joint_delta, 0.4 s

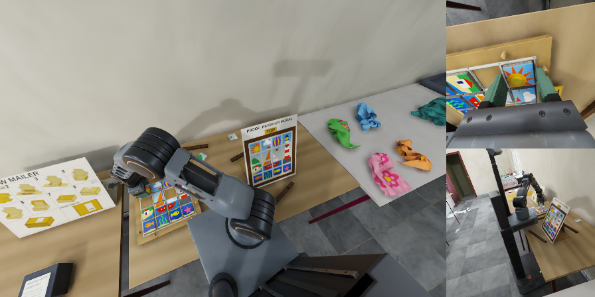R joints -42 51 89 -1 40 -43, 441 337 44, 1 0 -100, 100 -9 1, 54. Torso joints 584. Base. Camera 5 131 753, 53 -29 -80, -48 -88 0

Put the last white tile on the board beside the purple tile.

R585430601500468416508 B500500500
